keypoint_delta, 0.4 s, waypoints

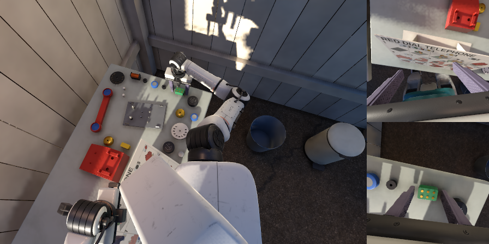R -31 1037 581, 0 100 0, 96 0 -26, 68. L -201 740 -22, 0 100 0, 3 0 100, 128. Base. Camera 1058, -1 93 36, 100 1 0

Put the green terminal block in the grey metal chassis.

R500499500538500489461501511 L500500499 B500500500
